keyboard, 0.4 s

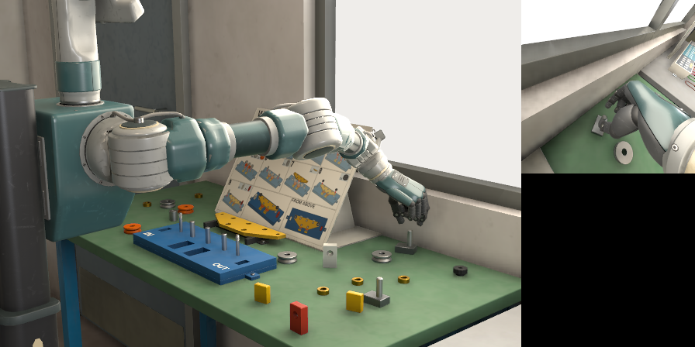R 338 522 1708, 14 94 31, 90 0 -43, 16, tips 15 25 124, 15 68 125, 6 44 75, -10 40 66, -21 39 60. Base. Camera 602, 0 23 97, 100 2 0

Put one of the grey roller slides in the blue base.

> a2 f15 s3
